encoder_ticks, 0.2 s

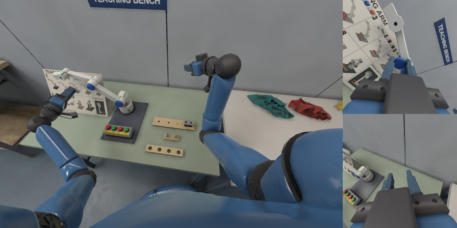R joints 7 37 134 21 -109 -8, 603 -201 1188, 85 24 -47, 30 -95 6, 36. L joints 35 27 91 67 -57 -4, 702 437 1051, 96 -28 -4, -15 -61 78, 30. Torso joints 589. Base. Camera 103 -14 1507, 59 -11 -80, -19 -98 0
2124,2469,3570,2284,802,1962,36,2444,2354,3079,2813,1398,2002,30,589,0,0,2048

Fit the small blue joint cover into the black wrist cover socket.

2124,2469,3570,2284,802,1962,36,2462,2397,2997,2878,1474,1986,0,589,0,0,2048
